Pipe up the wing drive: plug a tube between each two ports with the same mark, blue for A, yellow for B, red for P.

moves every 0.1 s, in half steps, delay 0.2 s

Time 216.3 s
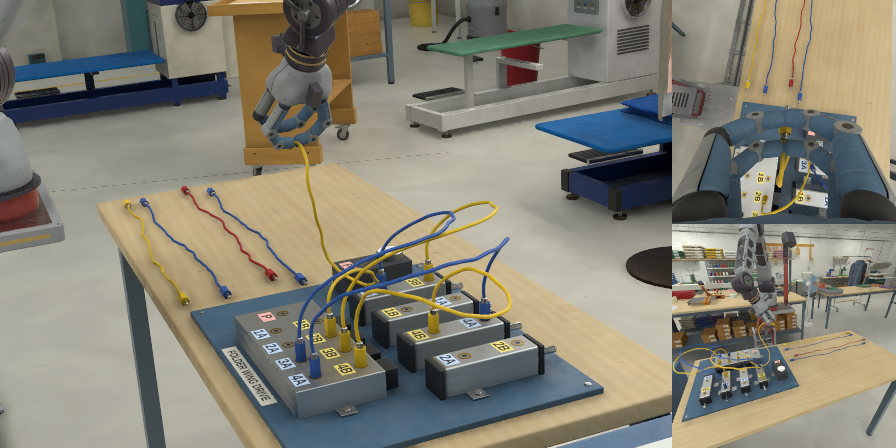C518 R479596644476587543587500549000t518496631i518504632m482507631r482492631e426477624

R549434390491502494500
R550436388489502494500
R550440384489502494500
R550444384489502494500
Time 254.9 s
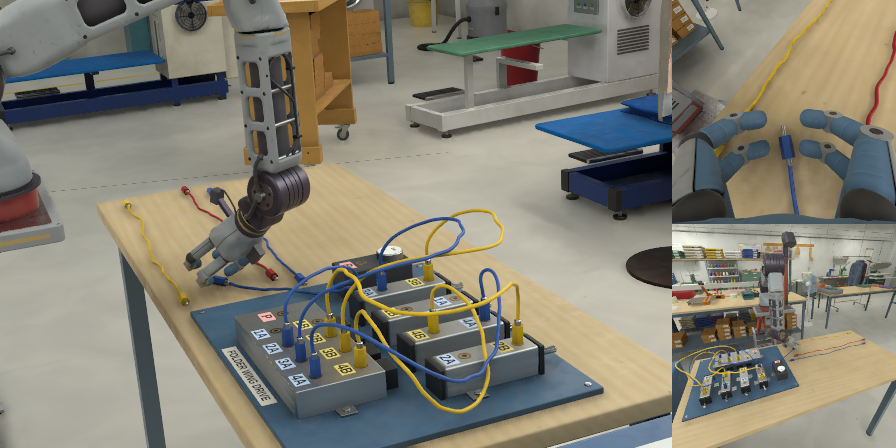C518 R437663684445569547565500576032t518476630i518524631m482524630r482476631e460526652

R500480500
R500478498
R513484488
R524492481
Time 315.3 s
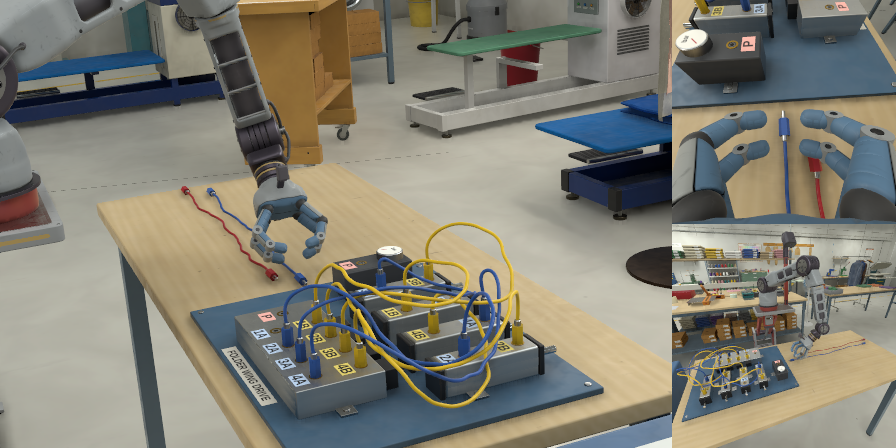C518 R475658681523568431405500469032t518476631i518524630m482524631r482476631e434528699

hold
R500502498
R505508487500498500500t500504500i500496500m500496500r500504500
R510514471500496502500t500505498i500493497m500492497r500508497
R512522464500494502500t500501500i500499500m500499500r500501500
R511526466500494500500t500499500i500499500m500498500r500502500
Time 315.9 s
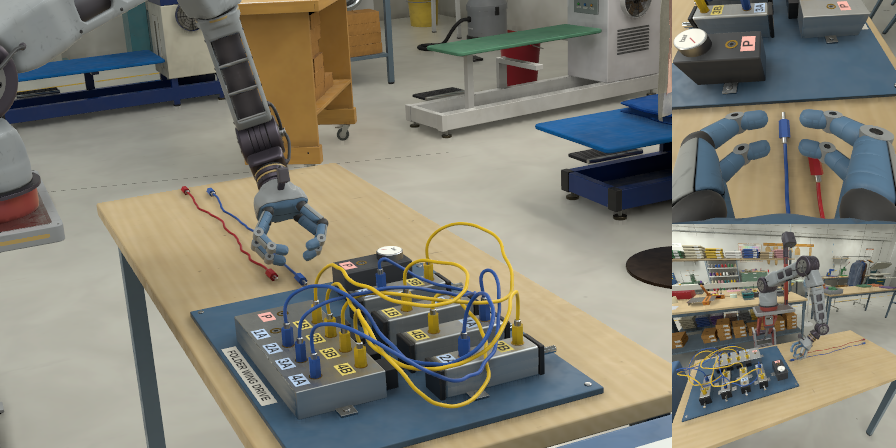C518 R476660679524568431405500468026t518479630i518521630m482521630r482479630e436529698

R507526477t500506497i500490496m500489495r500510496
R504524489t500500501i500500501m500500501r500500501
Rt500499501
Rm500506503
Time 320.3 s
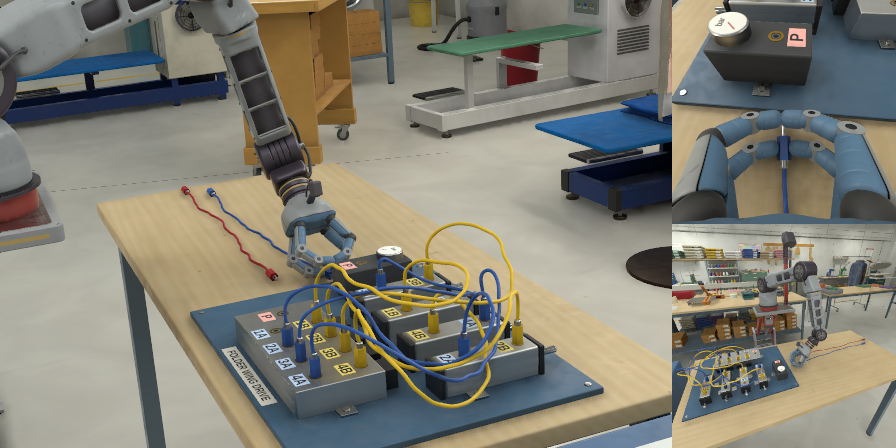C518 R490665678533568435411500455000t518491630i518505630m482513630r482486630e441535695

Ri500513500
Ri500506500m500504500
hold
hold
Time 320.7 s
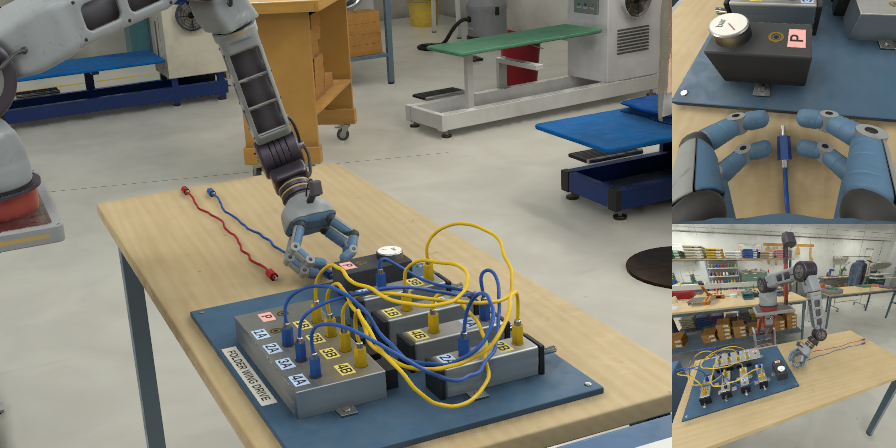C518 R490665678533568435411500455029t518477631i518522631m482522631r482477631e441535695

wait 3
R500498500
R500492500
R500486500
R500482500
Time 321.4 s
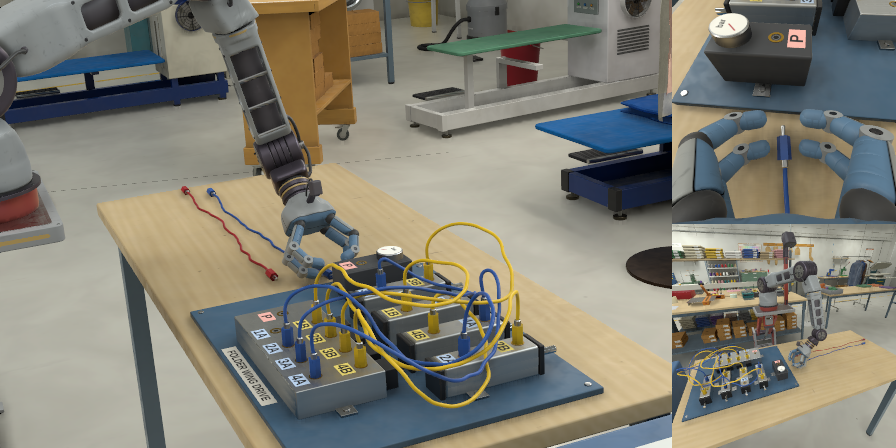C518 R490665678533568435411500455032t518476631i518524631m482524631r482476631e441535695

R500478500
R496478509
R489484522
R483490531
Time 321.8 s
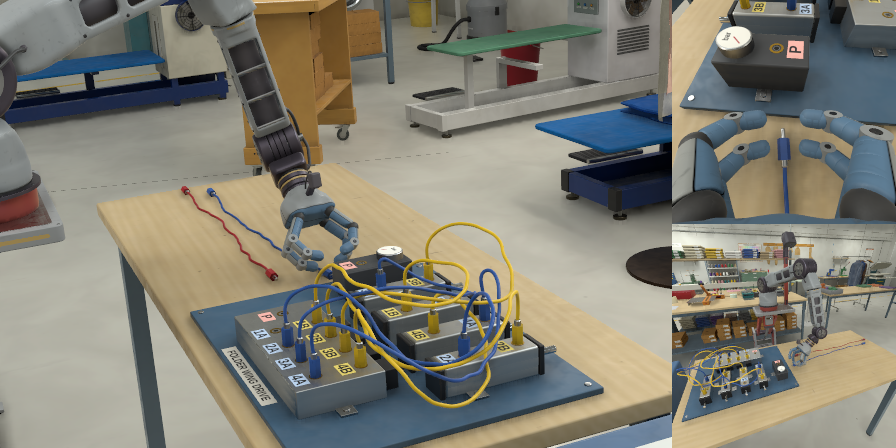C518 R490661678533568435411500455032t518476631i518524631m482524631r482476631e440532695

R484494529
R489496522
hold
hold
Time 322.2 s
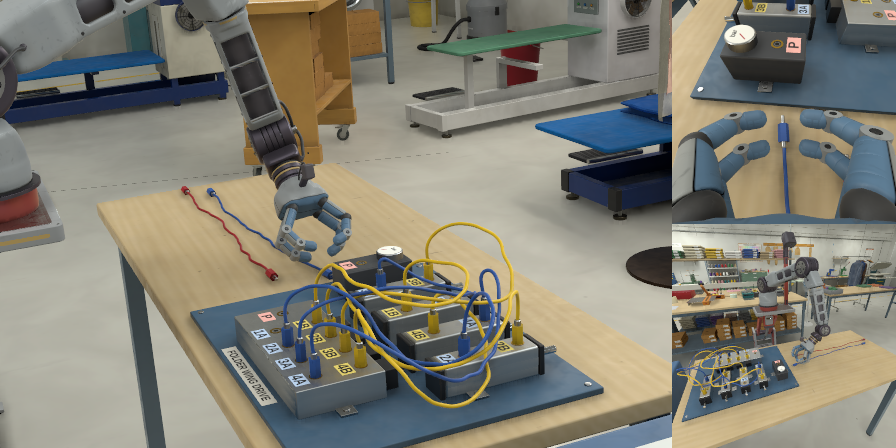C518 R486659684533568435411500454032t518476631i518524631m482524631r482476631e436530698

R500500500
hold
R500504502500498500500t500505500i500496500m500497500r500504500
R497514504500492500500t500507500i500495500m500495500r500505500
R497522504500492500500i500495500m500495500r500505500
R498524502500494500500i500495500m500495500r500505500
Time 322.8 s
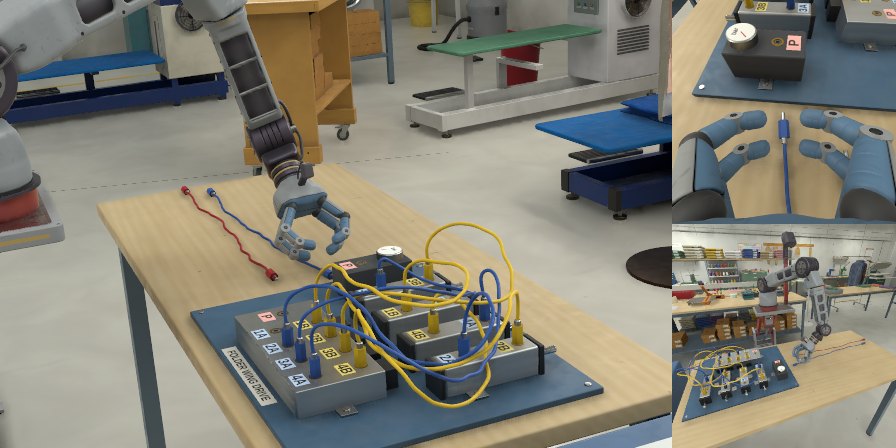C518 R486659685533568435411500454030t518477631i518523631m482523630r482477631e436530698

R500522500t500502500i500495500m500495500r500505500
R500520500i500495500m500495500r500505500
R502516500t500503500i500495500m500495500r500505500
R500512500t500503500i500495500m500495500r500505500
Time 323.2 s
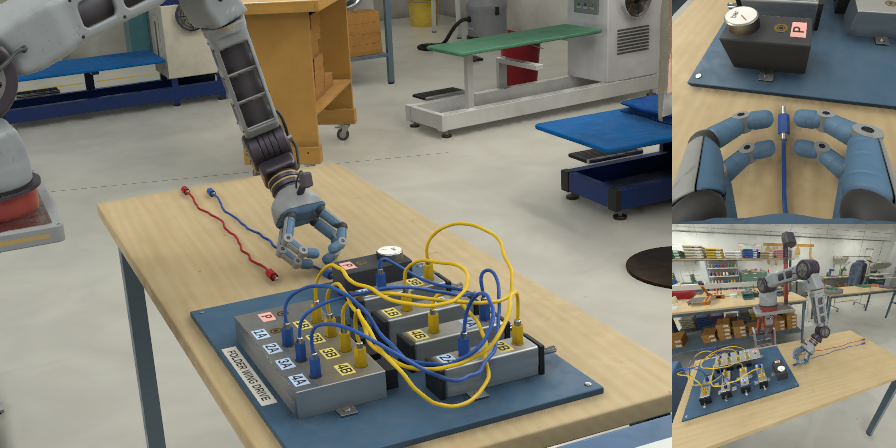C518 R486663685536568436413499450018t518483631i518517631m482517631r482483631e436534700

R500506500t500504500i500495500m500495500r500505500
Rt500504500i500495500m500495500r500505500
Rt500504500i500495500m500495500r500505500
Rt500504500i500495500m500495500r500505500
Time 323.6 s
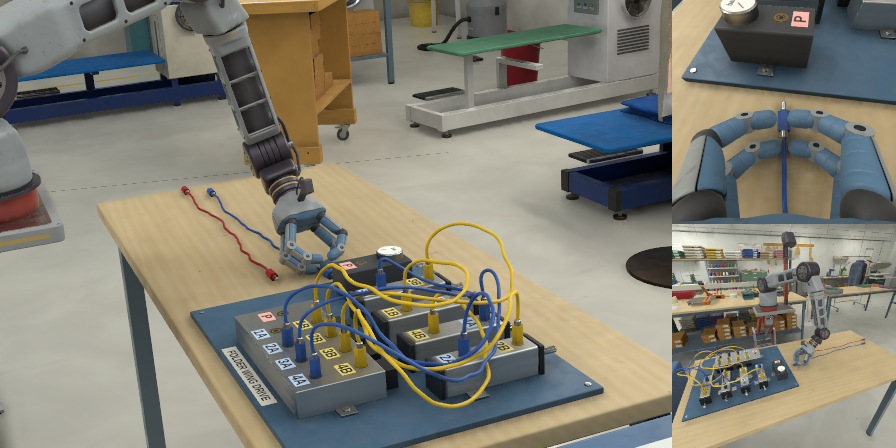C518 R486666685536568436413499450009t518486631i518511631m482511631r482489631e437536700

Rt500505500i500495500m500494500r500506500
Rt500505499i500495499m500494499r500506499
Rt500505499i500495499m500499498r500501498
Rt500505499i500495499m500499498r500501498
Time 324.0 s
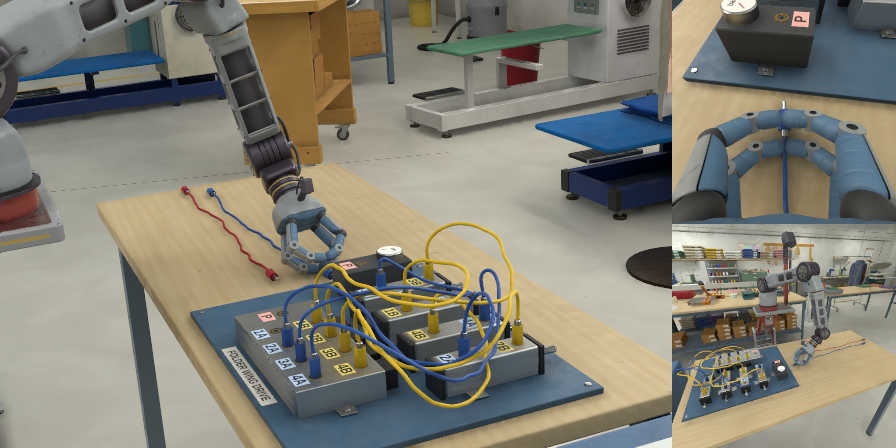C518 R486666685536568436413500450000t518491631i518505631m482508632r482491632e437536700

Rt500506499
hold
R500496500t500504496i500493495m500495497r500505497
R500486500t500512490i500480485m500483489r500517489
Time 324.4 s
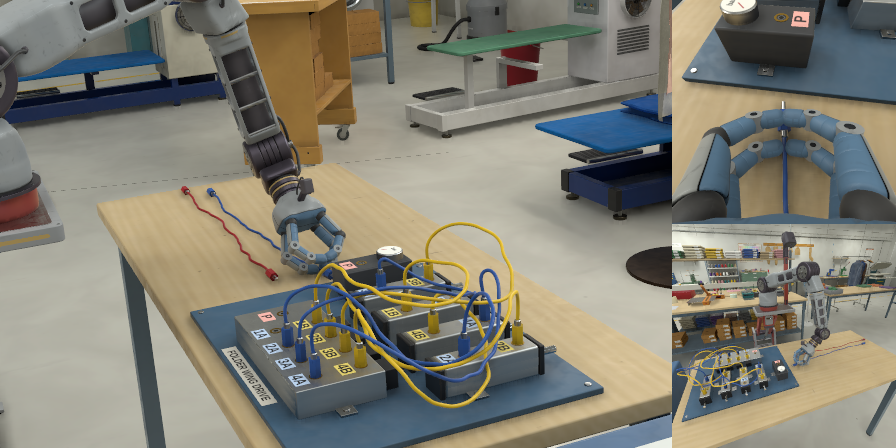C518 R486666685536568436413500450000t518494633i518506633m482509631r482491631e437536700

R500464500t500520482i500470472m500472477r500528477
R500438498500502498500t500525476i500464461m500466466r500534466
R506412489504508491500t500525476m500467467r500533467
R514394472512520480500i500465463m500467468
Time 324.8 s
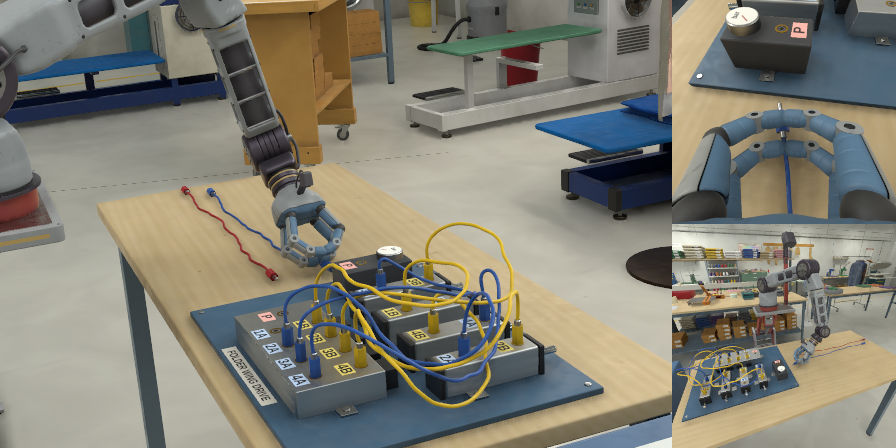C518 R486661685536568436413500450000t518495631i518505632m482507630r482493630e436533699

R523384456521532468500
R528380442525542456500
R532388435529548451500
R534402434531552449500
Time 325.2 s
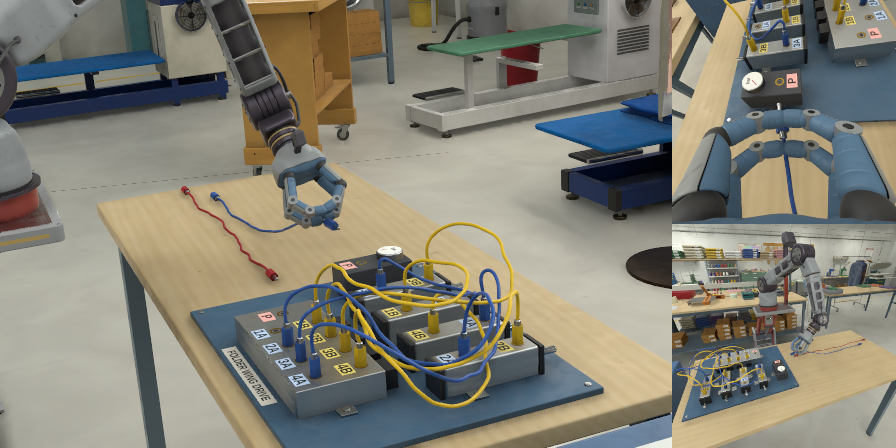C518 R490639679538568438408520466000t518496631i518504631m482507630r482493630e434514692

R536424434533552448500
R538446434534552446500
R538468434536554446500
R540486437535554448500
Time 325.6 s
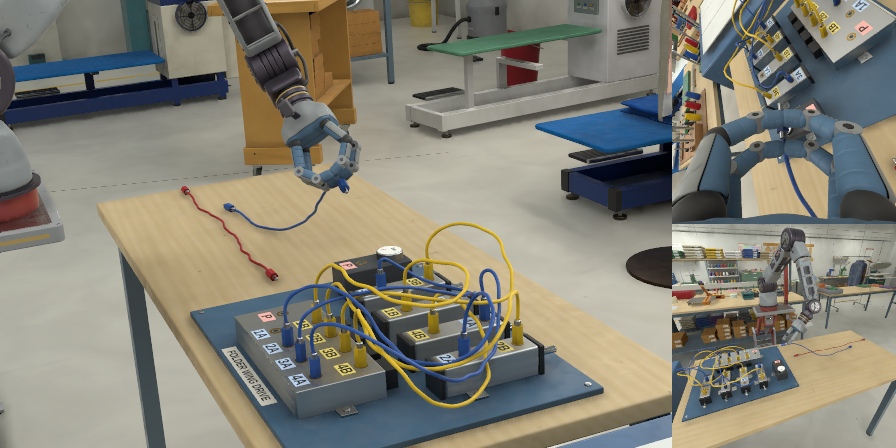C518 R497621665540568439417556508000t518496631i518504631m482507630r482493630e431497677

R540498437535552448500
R541506439537552448500r500533468
R543508439538552446500
R545510442537552448500
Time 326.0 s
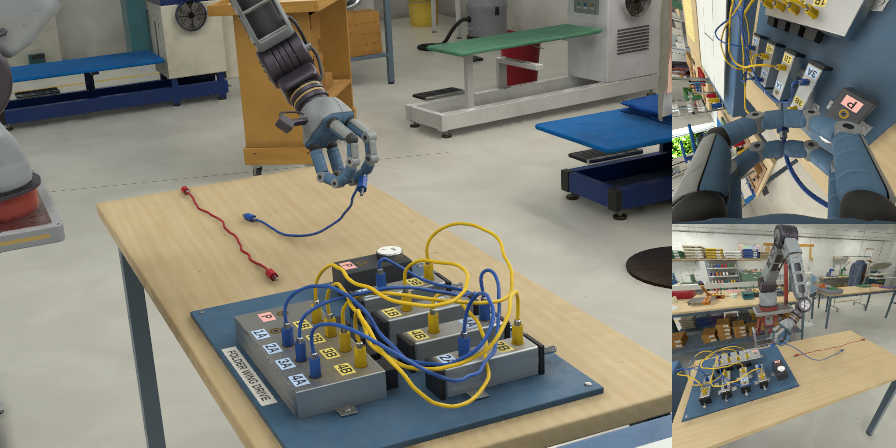C518 R506618650543568441459573554000t518496631i518504631m482507630r482493630e435494665

R547510442539552449500
R549508443541552449500
R549508443541552449500
R550510445541552451500
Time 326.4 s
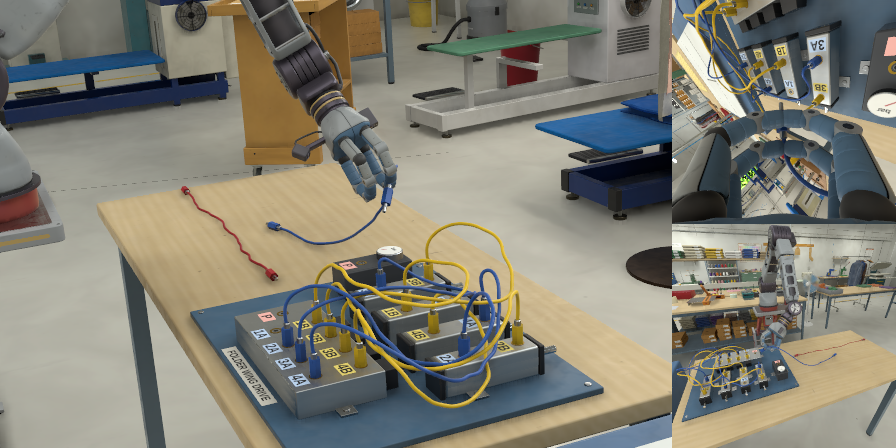C518 R516620638546568443510560579000t518496631i518504631m482507630r482493630e441496657

R550516447538550453500
R549526449538548455500
R544544454535542458500
R541562459530536463500
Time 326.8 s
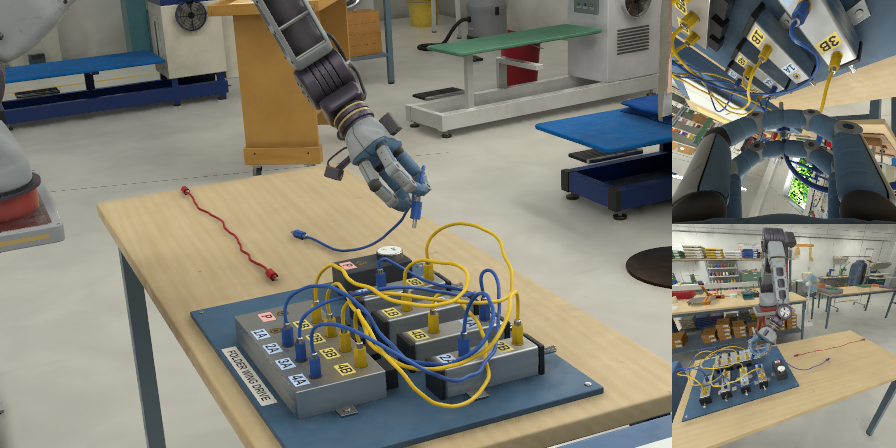C518 R525622628548567444549532581000t518496631i518504631m482507630r482493630e445499651

R531572468524530472500
R523574476519522479500
R515562485513514486500
R508548491508506491500
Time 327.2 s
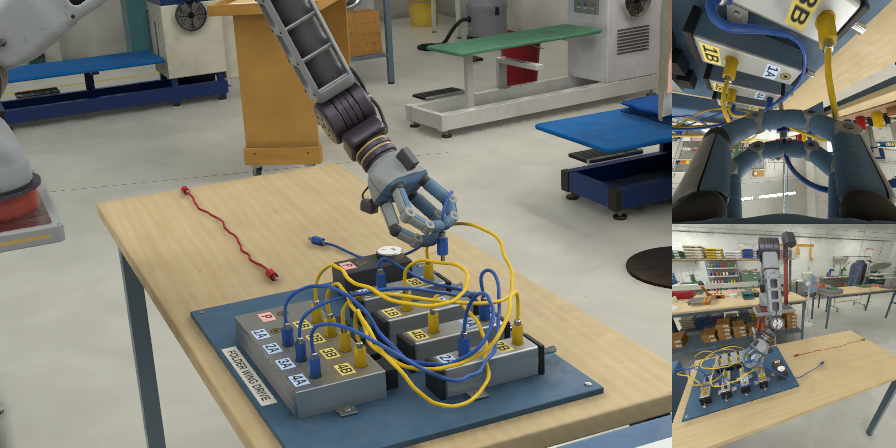C518 R533637620550567445573500568000t518496631i518504631m482507630r482493630e455512646

R503526495503504495500
R500512498
R502504500500500500500
hold
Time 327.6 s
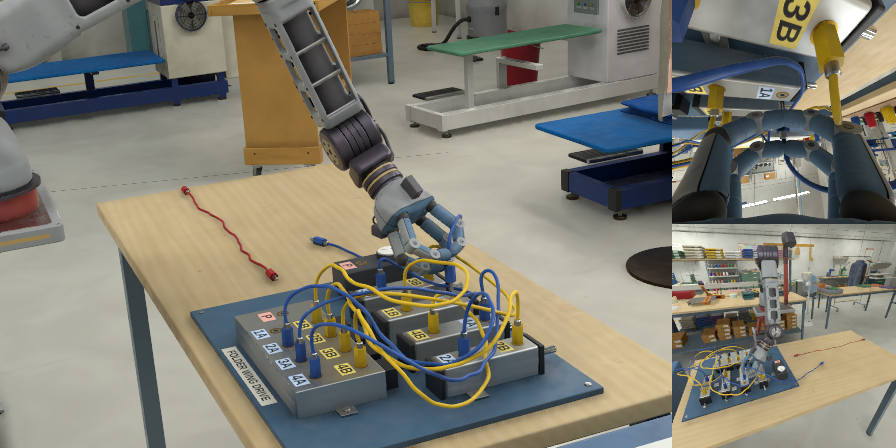C518 R534644619551566446576494565000t518496631i518504631m482507630r482493630e458518645

hold
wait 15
R502508498
R507516497
R507518497
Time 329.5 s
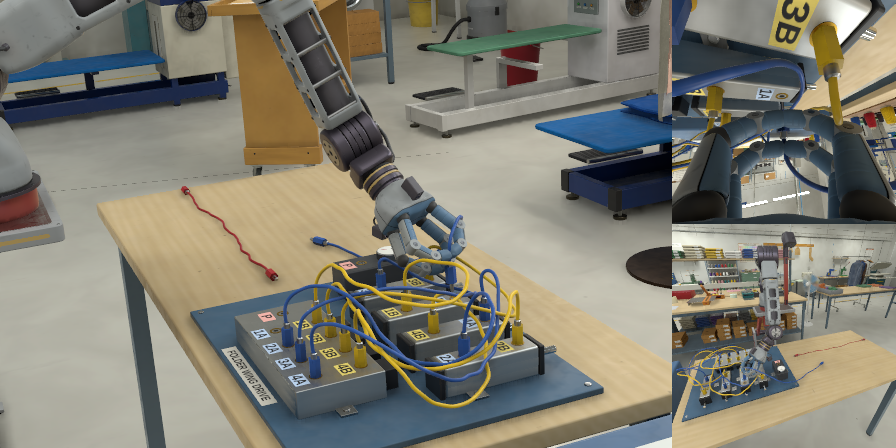C518 R534644619551567446576495565000t518496631i518504631m482507630r482493630e458519645

R505514497
R502510498
R500510500
hold
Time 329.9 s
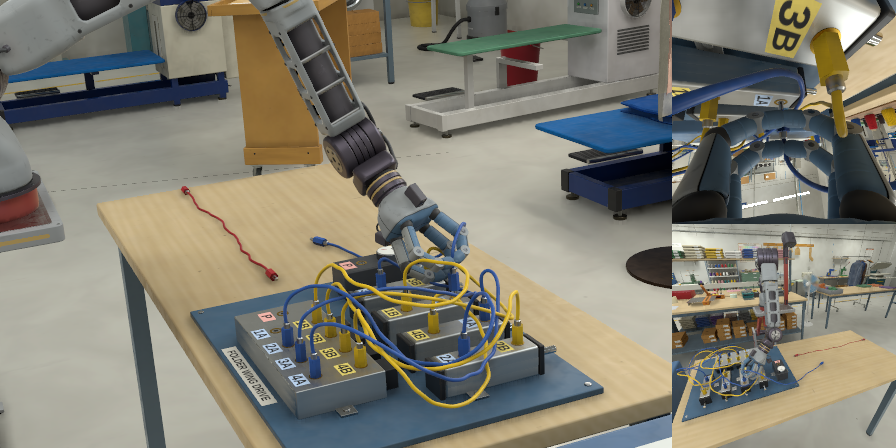C518 R535647618551567446576495565000t518496631i518504631m482507630r482493630e460521645

hold
hold
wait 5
R501506496509500504500
R504510493514500509500
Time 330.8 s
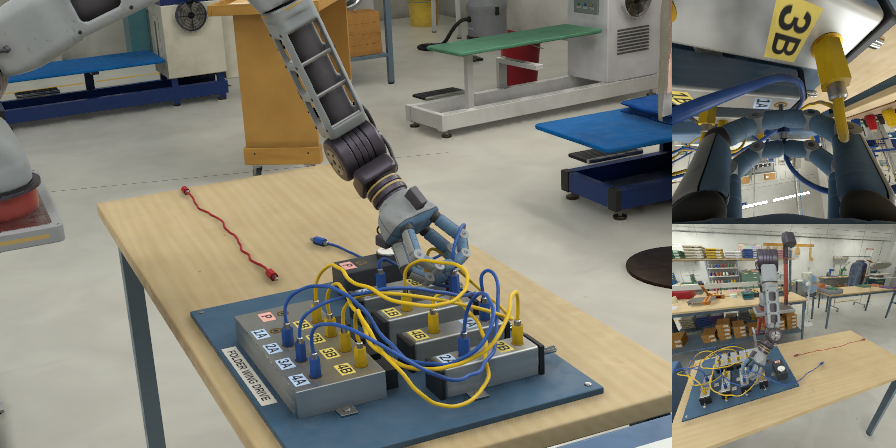C518 R535648618551567446576494565000t518496631i518504631m482507630r482493630e460522645

R502516492513500507500
R500526498
R500530500
R500534500
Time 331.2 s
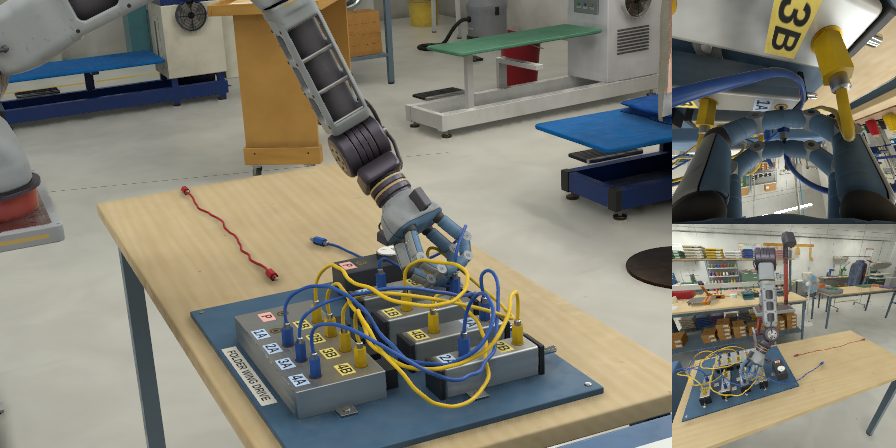C518 R536649617549572451576493565000t518496631i518504631m482507630r482493630e460521642

R501530496m500467469r500533469
R501522496m500467470r500533470
R498510498m500467471r500533471
R496496501
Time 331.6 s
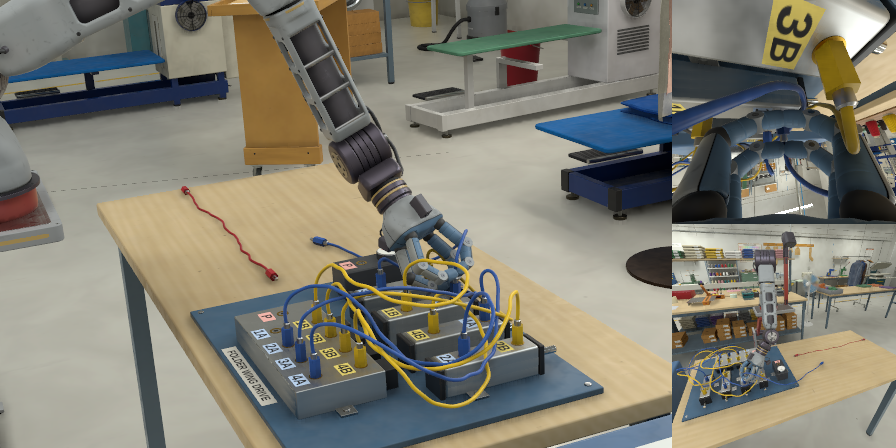C518 R536651617549572451576492564000t518496631i518504631m482507628r482493628e461523642

R496492501m500467470r500533470
R498494500500500502500m500467469r500533469
Rm500467468r500533468
hold
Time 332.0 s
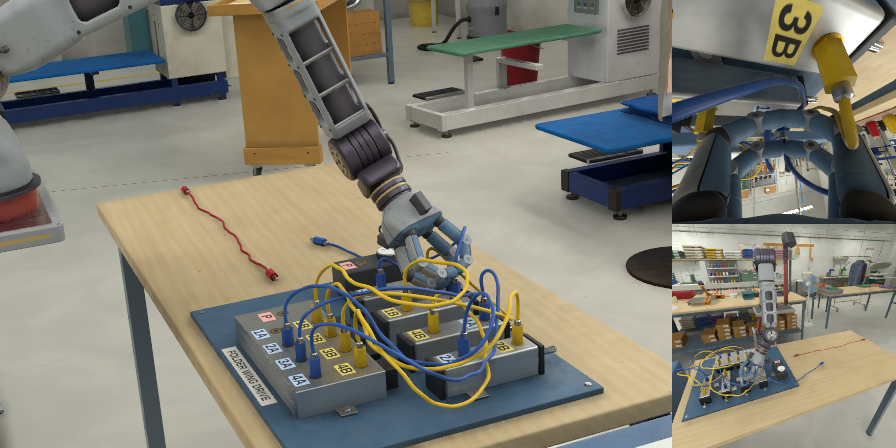C518 R535650617549573451576492565000t518496631i518504631m482507630r482493630e460521642

hold
hold
hold
hold
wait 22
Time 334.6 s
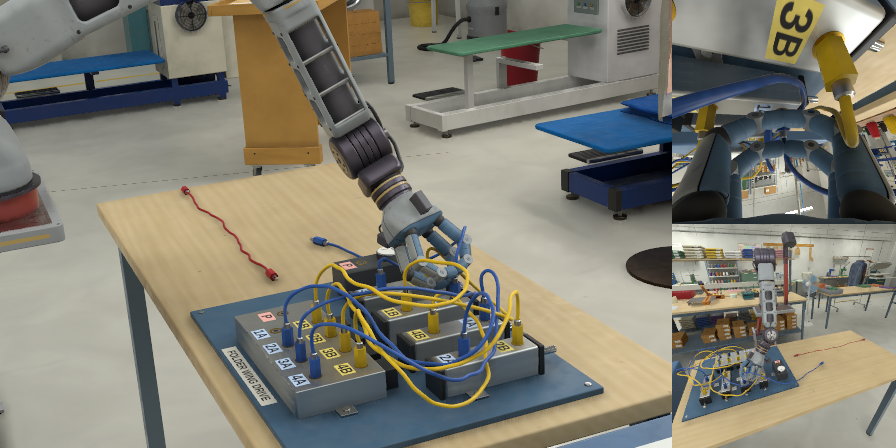C518 R535650617548573451576493565000t518496631i518504631m482507630r482493630e460521642

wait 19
Rt500520481i500469469m500471473r500529473
R500500500t500505492i500488487m500488489r500512489
Rt500487499i500512498m500510499r500490499
Rt500481502i500520500m500517501r500483501
Rt500483504i500523502m500520502r500481502
Ri500519501m500515501r500488501
Rt500498499i500512500m500510500r500496500
